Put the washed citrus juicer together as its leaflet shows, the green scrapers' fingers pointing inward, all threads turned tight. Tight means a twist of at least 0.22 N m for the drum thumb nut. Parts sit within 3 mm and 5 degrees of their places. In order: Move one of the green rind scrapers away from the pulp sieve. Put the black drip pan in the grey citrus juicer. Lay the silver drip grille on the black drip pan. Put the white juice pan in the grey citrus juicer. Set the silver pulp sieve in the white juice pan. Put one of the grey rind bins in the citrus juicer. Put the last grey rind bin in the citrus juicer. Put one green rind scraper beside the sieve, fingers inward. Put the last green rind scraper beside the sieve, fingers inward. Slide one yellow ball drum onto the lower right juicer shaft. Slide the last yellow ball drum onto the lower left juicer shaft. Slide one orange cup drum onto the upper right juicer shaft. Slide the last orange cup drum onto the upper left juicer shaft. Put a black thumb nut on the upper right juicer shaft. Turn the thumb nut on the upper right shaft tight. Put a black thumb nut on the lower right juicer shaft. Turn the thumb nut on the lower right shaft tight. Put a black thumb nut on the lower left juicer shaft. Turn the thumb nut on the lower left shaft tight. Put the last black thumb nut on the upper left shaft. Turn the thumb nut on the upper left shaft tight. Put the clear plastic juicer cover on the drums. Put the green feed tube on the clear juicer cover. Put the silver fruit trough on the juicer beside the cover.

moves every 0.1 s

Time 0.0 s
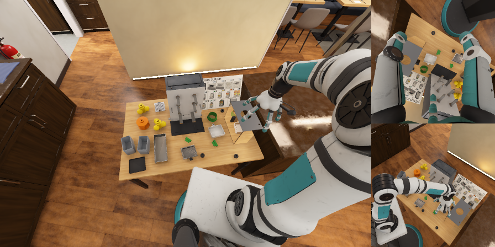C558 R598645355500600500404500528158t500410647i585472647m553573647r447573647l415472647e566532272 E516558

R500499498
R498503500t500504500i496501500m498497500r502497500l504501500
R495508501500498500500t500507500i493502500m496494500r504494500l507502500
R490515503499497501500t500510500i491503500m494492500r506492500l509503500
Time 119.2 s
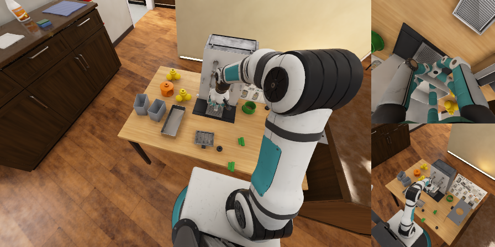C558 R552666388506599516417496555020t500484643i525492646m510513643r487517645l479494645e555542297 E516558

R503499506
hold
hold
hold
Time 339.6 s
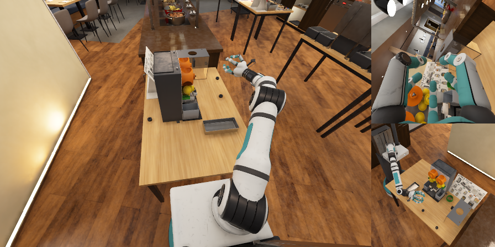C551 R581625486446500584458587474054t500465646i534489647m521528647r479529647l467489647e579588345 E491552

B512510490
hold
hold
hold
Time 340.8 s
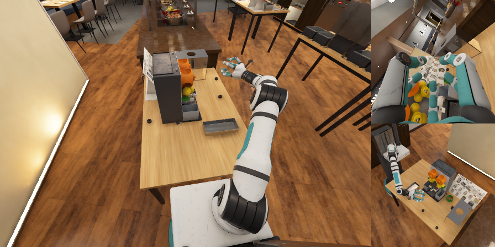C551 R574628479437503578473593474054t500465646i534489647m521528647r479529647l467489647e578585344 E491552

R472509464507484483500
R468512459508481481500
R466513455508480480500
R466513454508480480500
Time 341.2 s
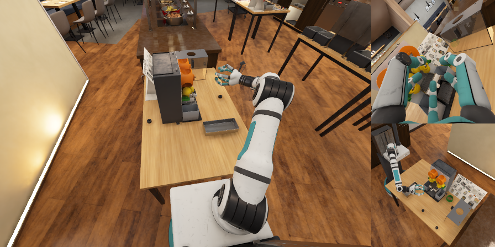C551 R560634460421515559506598483054t500465646i534489647m521528647r479529647l467489647e576577340 E491552

R466512454508480480500
R465513455508480480500
R465514455508480480500
R466514456508479480500
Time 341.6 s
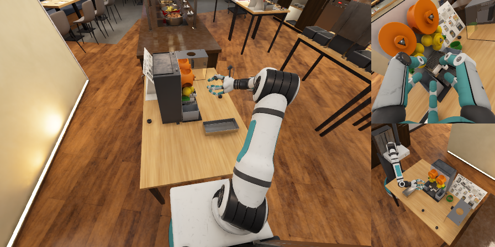C551 R546640442414532541534594500054t500465646i534489647m521528647r479529647l467489647e570566335 E491552

R466515457508478480500
R465515458509478481500
R464515459509478482500
R463516460508477483500
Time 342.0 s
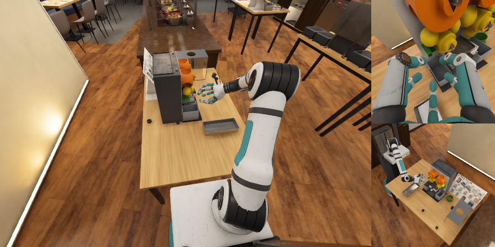C551 R531648423417552519555579527054t500465646i534489647m521528647r479529647l467489647e562557330 E491552

R463516462508477483500
R462516464508477484500
R461517465508476484500
R461518467508476485500
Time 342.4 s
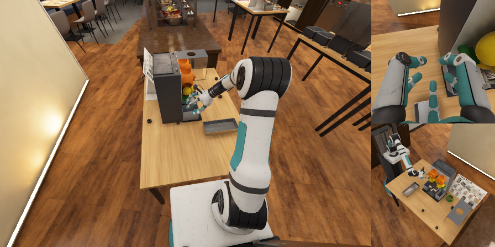C551 R514656407429571499558559556054t500465646i534489647m521528647r479529647l467489647e551551326 E491552

R460517470508476486500
R460517472509476487500
R460516474509476488500
R460516477509475488500
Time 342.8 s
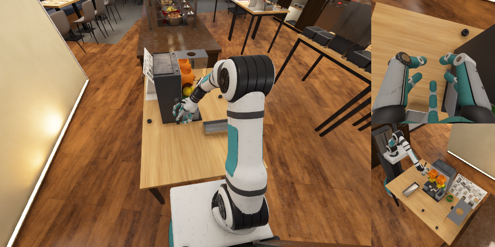C551 R497665394448584487542539582054t500465646i534489647m521528647r479529647l467489647e540549323 E491552

R459516481510475489500
R459515484509475490500
R459514488509475490500
R459514491509475491500
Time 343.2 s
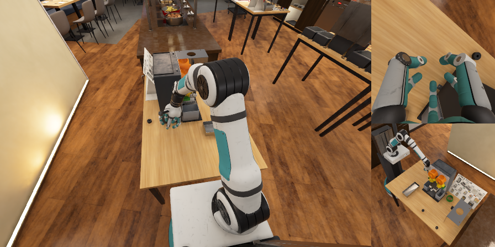C551 R479672387469594483511521597054t500465646i534489647m521528647r479529647l467489647e527551322 E491552

R460514496509474491500
R461513500509474492500
R461512505508474492500
R462511509507473492500
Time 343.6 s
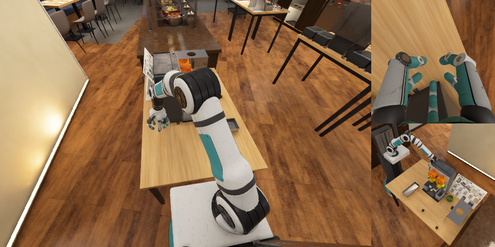C551 R459680388491599488468509594054t500465646i534489647m521528647r479529647l467489647e513559324 E491552

R463510515507473494500
R466510520507474495500
R470510525506474496500
R474510528505474497500
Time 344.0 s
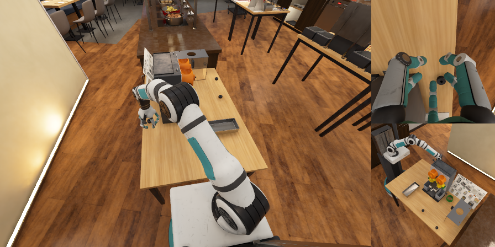C551 R445685398503600495433505574054t500465646i534489647m521528647r479529647l467489647e501573329 E491552

R479509531504475499500
R484508532502477501500
R490507530502479502500
R495507526502482503500
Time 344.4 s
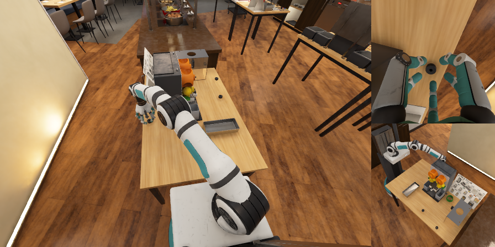C551 R438689412503600499411503546054t500465646i534489647m521528647r479529647l467489647e496591335 E491552

R498504520501487503500
R500502513501491502500
R500500506
R501499501500499501500
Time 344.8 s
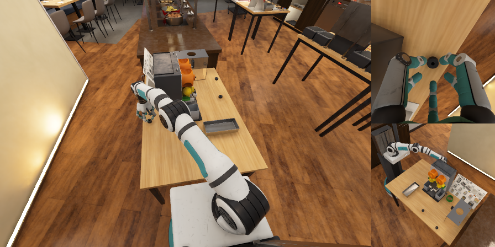C551 R437690417500600500407500536054t500465646i534489647m521528647r479529647l467489647e496599338 E491552

R501499499
hold
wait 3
R503498499
hold
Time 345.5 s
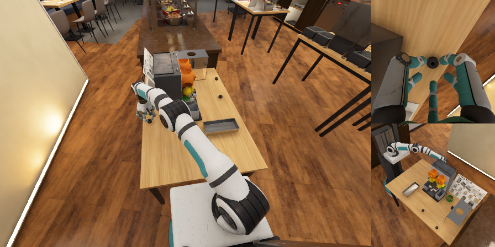C551 R438690417500600500407500536054t500465646i534489647m521528647r479529647l467489647e496598338 E491552

hold
R502499499
hold
R501499499
R501503499
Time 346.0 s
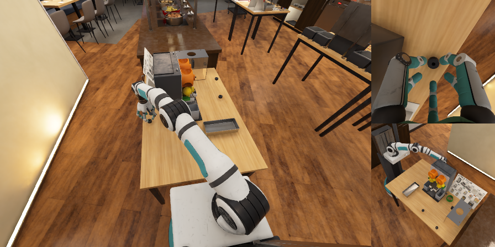C551 R438690417500600500407500536054t500465646i534489647m521528647r479529647l467489647e496598338 E491552

R501508500
R500513500500499500500
R500517500
R501518500
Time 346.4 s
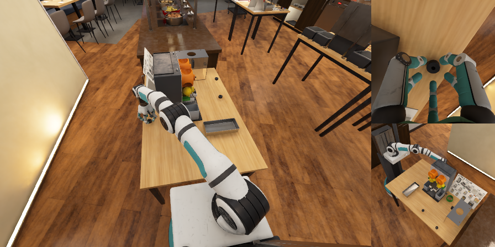C551 R438697418500600500406500535054t500465646i534489647m521528647r479529647l467489647e496603339 E491552

R501517499501500500500
R501511499
R501507499
hold
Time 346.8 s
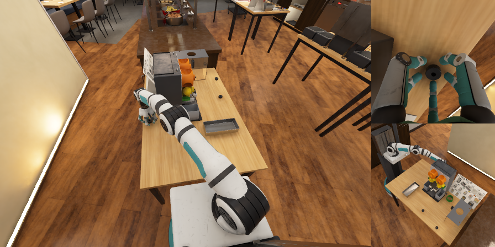C551 R438702418500600500406500535054t500465646i534489647m521528647r479529647l467489647e495607340 E491552

hold
R501498499
hold
Ri499500500m499499500r501499500l501500500
Rt500504500i495501500m497496500r503496500l505501500
Rt500508500i492503500m495493500r505493500l508502500
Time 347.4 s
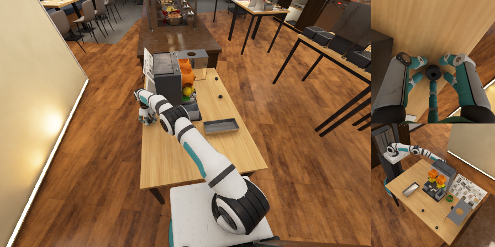C551 R438702418500600500406500535052t500465646i532489647m520527647r480528647l468489647e495607340 E491552

Rt500510500i490503500m494491500r506492500l510503500
Rt500511500i489504500m493491500r507491500l511504500
Rt500504501i495502500m496495500r503496500l505502500
Rt500504501i495502500m497496500r503496500l505502500
